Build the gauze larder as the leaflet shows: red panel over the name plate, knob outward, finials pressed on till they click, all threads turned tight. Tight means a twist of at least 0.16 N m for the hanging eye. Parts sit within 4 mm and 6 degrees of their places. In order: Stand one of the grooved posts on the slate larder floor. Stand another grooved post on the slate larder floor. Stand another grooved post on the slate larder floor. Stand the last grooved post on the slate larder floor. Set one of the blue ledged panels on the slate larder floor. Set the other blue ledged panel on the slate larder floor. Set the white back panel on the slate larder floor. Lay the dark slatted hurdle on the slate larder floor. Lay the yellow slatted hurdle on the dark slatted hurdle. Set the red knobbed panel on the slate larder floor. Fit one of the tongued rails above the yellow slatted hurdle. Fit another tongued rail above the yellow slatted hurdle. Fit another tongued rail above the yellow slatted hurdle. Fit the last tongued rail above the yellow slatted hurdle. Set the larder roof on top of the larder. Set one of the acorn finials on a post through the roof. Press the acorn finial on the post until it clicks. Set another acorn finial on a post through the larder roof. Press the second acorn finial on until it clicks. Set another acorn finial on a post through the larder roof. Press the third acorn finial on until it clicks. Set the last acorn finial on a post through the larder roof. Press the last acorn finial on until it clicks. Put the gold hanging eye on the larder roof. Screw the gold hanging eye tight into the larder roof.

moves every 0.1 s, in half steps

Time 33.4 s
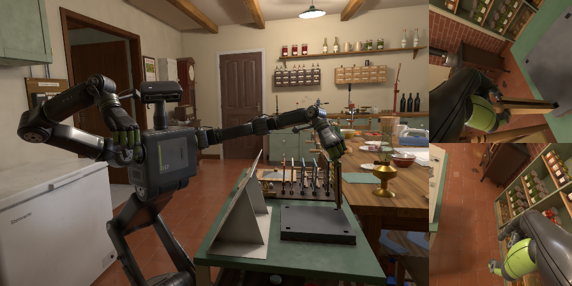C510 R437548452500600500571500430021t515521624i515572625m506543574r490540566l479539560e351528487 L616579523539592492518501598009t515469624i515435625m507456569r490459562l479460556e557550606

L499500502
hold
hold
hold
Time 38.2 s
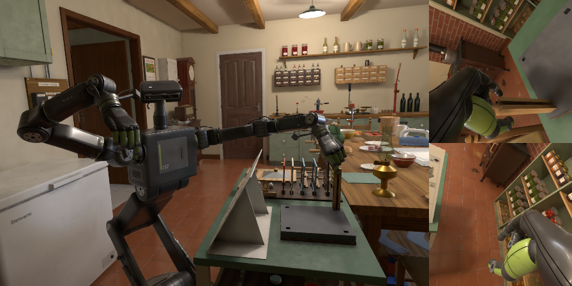C510 R437548452500600500571500430021t515521624i515572625m506543574r490540566l479539560e351528487 L615586522539592492516502599025t516481624i515425626m507456571r490459564l478460557e558553608

Lr500500502l500500502
Lm499500503r500500502
hold
hold
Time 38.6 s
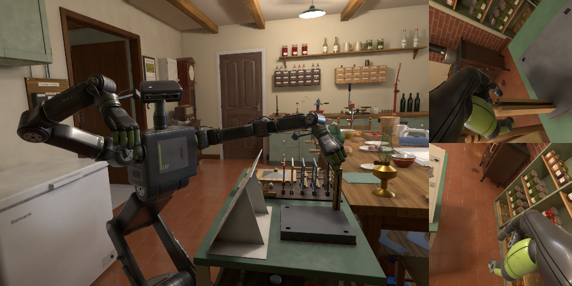C510 R437548452500600500571500430021t515521624i515572625m506543574r490540566l479539560e351528487 L615586522539592492516502599026t516481624i515425626m506456574r490460566l478460559e558553608

L499470502t500498500i500503499l501501501
L499442502t500491499i501509498m500500498r500500498l501501500
L497424501t500484497i501516497m500500497r500500497l501500498
L497422501t501482496i502517496m500500497
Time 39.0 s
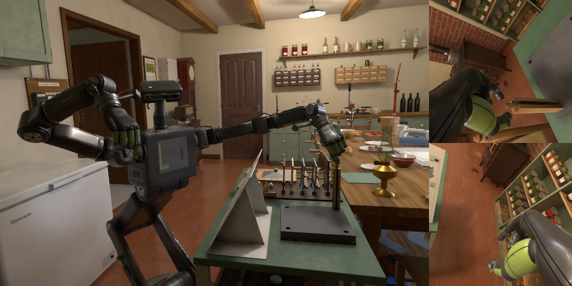C510 R437548452500600500571500430021t515521624i515572625m506543574r490540566l479539560e351528487 L615574523539592492516502599009t516470622i516436623m506457572r490460564l479461558e557549606

L499428502t500506501i499495501m500500502r500500502l500500501
L499444502t499512503i498488503m500500502r500500502
L499468502i498488503m500500502
L499486502m500500501
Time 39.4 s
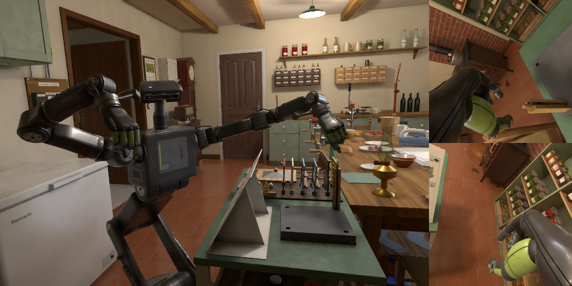C510 R437548452500600500571500430021t515521624i515572625m506543574r490540566l479539560e351528487 L615565522539592492516502599021t515478625i515428625m506457573r490460566l479461559e555544601

Lt500501500
hold
hold
hold
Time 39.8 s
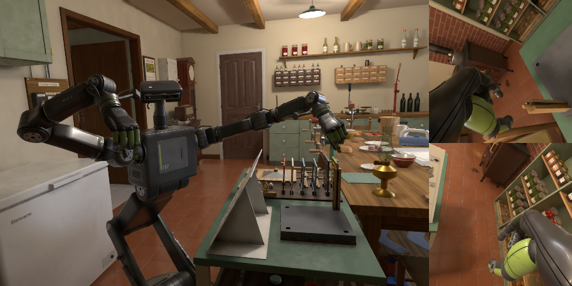C510 R437548452500600500571500430021t515521624i515572625m506543574r490540566l479539560e351528487 L615564522539592492516502599021t515478624i515428625m506457574r490460566l479461559e555544601

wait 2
R499496502 L499496502
R499488502 L499488502e496482500
R499476502e500478500 L499476502e499472502
R498462504e500464500 L499460502e501462503
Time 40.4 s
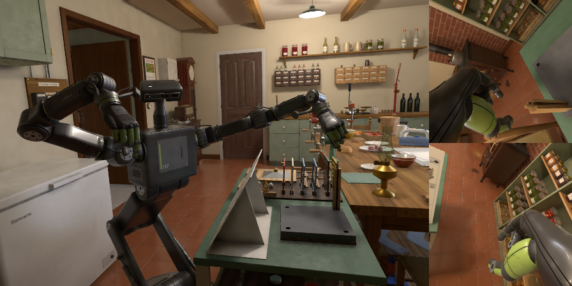C510 R438546452500600500571500430021t515521624i515572625m506543574r490540566l479539560e351526487 L615563522539592492516502599021t515478624i515428625m506457574r490460566l479461559e555540601

R498450504e500454500 L501450503e500454500
R499442502e503448504 L501442503e497448496
R499440502e504446505 L499440502e498450495
R499448502e502452501 L498448504e498454499
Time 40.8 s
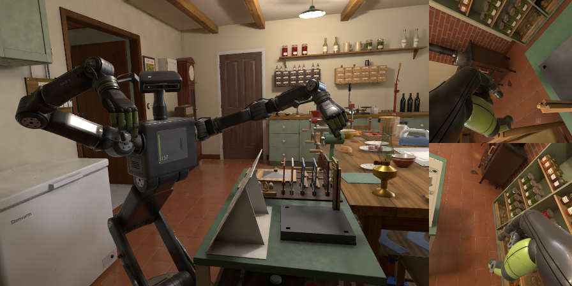C510 R437534452500600500571500430021t515521624i515572625m506543574r490540566l479539560e352515487 L616551522539592492516502599021t515478624i515428625m506457574r490460566l479461559e554530600

R499456502e500456500 L498456504e501456503
R499456502e500456500 L499456502e500456500
R498452504e500454500 L499454502e500456500
R498452504e500454500 L499452502e500456500
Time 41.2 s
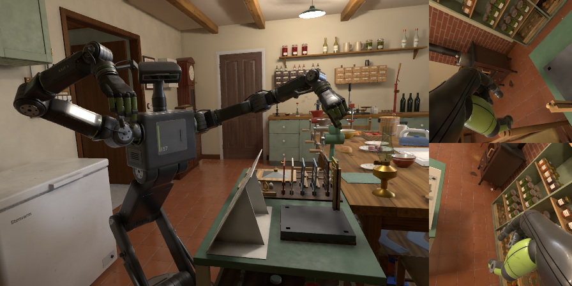C510 R437524452500600500571500430021t515521624i515572625m506543574r490540566l479539560e351505487 L615541522539592492516502599021t515478624i515428625m506457574r490460566l479461559e554520600

R498452504e501454498 L498452504e500454500
R499454502e501456498 L499454502e500454500
R499462502e499460497 L499462502e503458504
R499476502e499472497 L499476502e502472505
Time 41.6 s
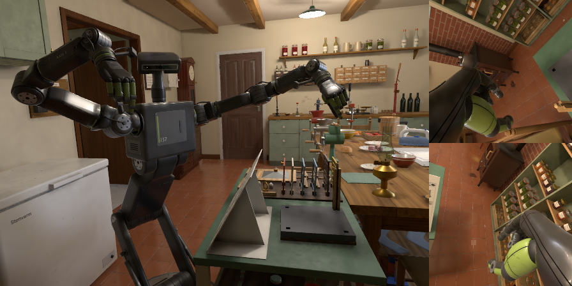C510 R437515452500600500571500430021t515521624i515572625m506543574r490540566l479539560e351496487 L615532522539592492516502599021t515478624i515428625m506457574r490460566l479461559e555511601

L498488504
R498496504 L498496504
hold
hold
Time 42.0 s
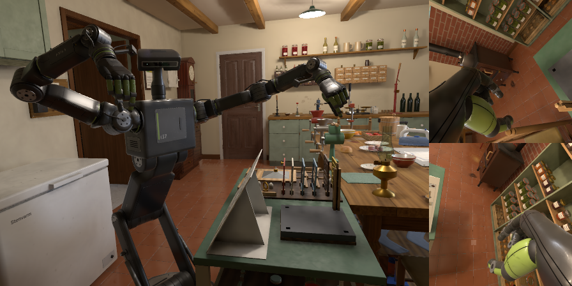C510 R437514452500600500571500430021t515521624i515572625m506543574r490540566l479539560e351494487 L616531523539592492516502599021t515478624i515428625m506457574r490460566l479461559e555509601

hold
L499510527501490503500
L502524556501478507500
L504536586499466511500
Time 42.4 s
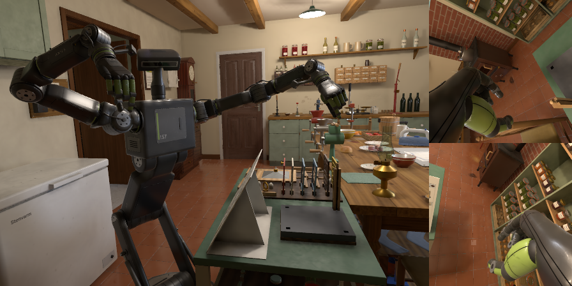C510 R437514452500600500571500430021t515521624i515572625m506543574r490540566l479539560e351494487 L616534528537593496508502600021t515478624i515428625m506457574r490460566l479461559e556510608

L504544604500460513500
L505550614499456515500
L506554616499454515500
L504554616497452514500e481520596
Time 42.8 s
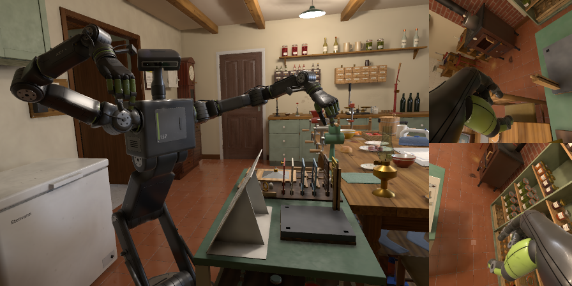C510 R437514452500600500571500430021t515521624i515572625m506543574r490540566l479539560e351494487 L617544551528596505476502597021t515478624i515428625m506457574r490460566l479461559e555516630

L504554616496452516500
L504550616494454515500
L505552618493454514500
L505552618493454512500
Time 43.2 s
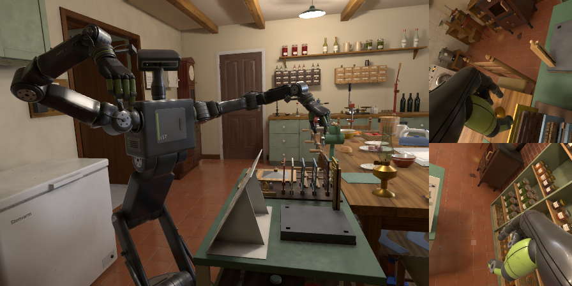C510 R437514452500600500571500430021t515521624i515572625m506543574r490540566l479539560e351494487 L618556576515599508444502583021t515478624i515428625m506457574r490460566l479461559e550522649

L503554617492454511500
L503554617490452510500
L504552616490454510500
L503552617488454510500
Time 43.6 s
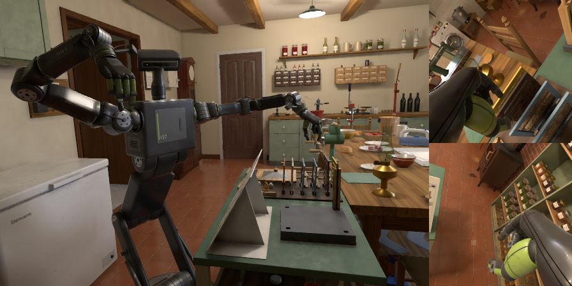C510 R438514452500600500571500430021t515521624i515572625m506543574r490540566l479539560e351494487 L619567598506600504421502562021t515478624i515428625m506457574r490460566l479461559e541529663

L503558617488454510500
L504568608489458508500
L502580594491462504500
L502596573492470502500
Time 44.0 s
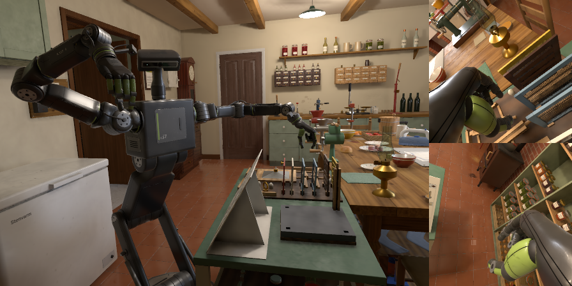C510 R437514453500600500571500430021t515521624i515572625m506543574r490540566l479539560e351494487 L620583624499600495405500531021t515478624i515428625m506457574r490460566l479461559e532534673

L500610555493478501500
L500612530497488501500
L498604512500494500500
L499582502
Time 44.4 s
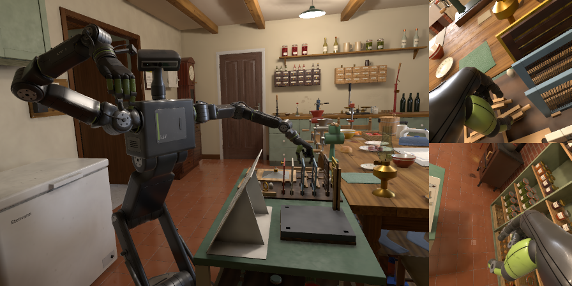C510 R437514453500600500571500430021t515521624i515572625m506543574r490540566l479539560e351494487 L620607631498600492402500520021t515478624i515428625m506457574r490460566l479461559e533534672

L497556501
L498528499
hold
hold
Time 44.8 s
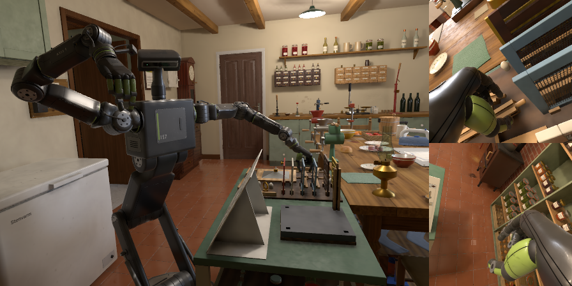C510 R438514452500600500571500430021t515521624i515572625m506543574r490540566l479539560e351494487 L620615632498600492402500520021t515478624i515428625m506457574r490460566l479461559e535534670

hold
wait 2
L499498497
L500498496
hold
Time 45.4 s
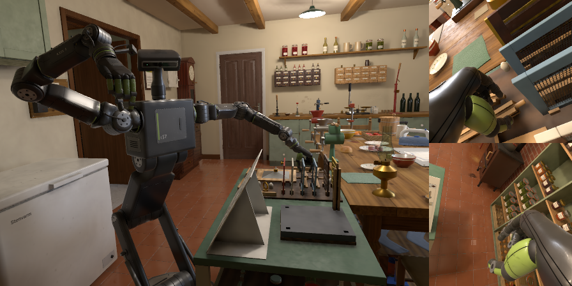C510 R437514453500600500571500430021t515521624i515572625m506543574r490540566l479539560e351494487 L620615631498600492402500520021t515478624i515428625m506457574r490460566l479461559e535534670

hold
hold
L500518500498502499500
L503538499
L503544499
